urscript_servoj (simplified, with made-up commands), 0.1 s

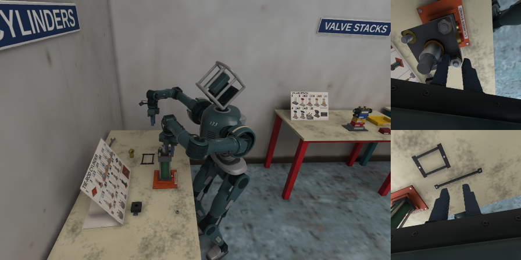R joints 131 86 -113 122 -79 103 68, 333 -378 249, 1 -1 -100, -51 -86 0, 25. L joints 105 13 -91 106 105 -88 132, 352 -21 229, -1 0 -100, -64 77 0, 24. Torso joints 389. Base. Camera 746 963 967, -43 -76 -48, -88 47 5
right: servoj([2.2821, 1.4950, -1.9784, 2.1296, -1.3754, 1.7967, 1.1831])
right: rq_move(197)
left: servoj([1.8277, 0.2266, -1.5901, 1.8471, 1.8281, -1.5417, 2.3022])
left: rq_move(200)
set_torso([0.389])
set_base([0.000, 0.000, 0.0000])

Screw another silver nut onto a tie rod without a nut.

left: servoj([1.8268, 0.2266, -1.5891, 1.8470, 1.8275, -1.5426, 2.2941])
left: rq_move(207)
set_base([0.000, 0.000, 0.0001])
